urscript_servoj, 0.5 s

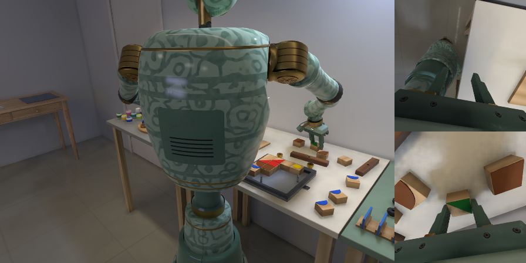R joints 61 38 -87 43 85 -61 81, 551 -454 29, 18 -21 -96, 75 66 0, 43. L joints 57 37 -98 123 79 -99 -5, 273 125 86, 1 1 -100, 81 -58 1, 49. Torso joints 452. Base. Camera -774 -186 628, 89 25 -38, 25 -97 -4
servoj([1.0652, 0.6598, -1.5243, 0.7581, 1.4756, -1.0657, 1.4061]) # right
rq_move(155) # right
servoj([0.9869, 0.6480, -1.7061, 2.1383, 1.3799, -1.7306, -0.0838]) # left
rq_move(142) # left
set_torso([0.452])
set_base([0.000, 0.000, 0.0000])

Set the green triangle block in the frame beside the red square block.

servoj([1.1260, 0.7814, -1.5214, 0.9972, 1.4713, -1.1964, 1.5499]) # right
rq_move(178) # right
rq_move(140) # left
set_base([0.000, 0.000, 0.0001])
